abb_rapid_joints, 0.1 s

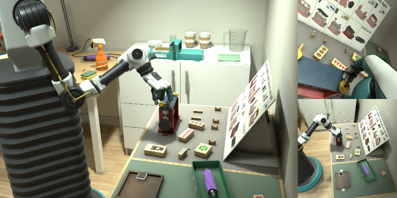R joints 10 2 106 -29 -94 49, 439 -326 136, -1 0 -100, 55 -84 0, 30, tips 14 24 124, 23 68 126, 6 69 126, -10 42 57, -22 41 52. Torso joints 424. Base. Camera -116 -1439 728, 37 83 -42, 90 -43 -4
MoveAbsJ [10.5,2.0,106.3,-28.5,-94.0,48.8], vmax, fine, tool0;
g_MoveTo 29.8;
Set_thumb [14.2,23.7,124.5];
Set_index [23.1,68.0,125.6];
Set_middle [6.4,68.9,125.7];
Set_ring [-9.9,42.2,57.4];
Set_little [-22.0,40.9,52.0];
Set_torso [423.9];
Set_base [0.0,0.0,0.0];

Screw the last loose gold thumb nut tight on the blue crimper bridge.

MoveAbsJ [4.4,11.9,114.8,-6.2,-86.5,29.4], vmax, fine, tool0;
g_MoveTo 32.0;
Set_thumb [14.8,23.3,124.5];
Set_index [23.1,70.2,125.6];
Set_middle [6.4,70.8,125.7];
Set_ring [-9.9,41.1,62.4];
Set_little [-21.0,39.0,56.5];
Set_base [0.0,0.1,0.0];
